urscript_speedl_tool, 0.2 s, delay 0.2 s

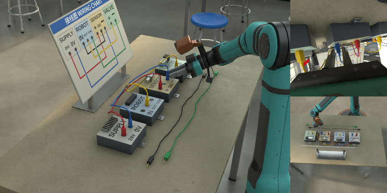R 116 761 1354, -91 41 -1, 1 0 -100, 22. Camera 835, 0 54 84, 100 -1 0

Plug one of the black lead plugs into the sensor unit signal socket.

speedl(in_tool([-0.086, -0.006, -0.116, -0.16, 0.50, -0.40]), a=5)
rq_move(205)
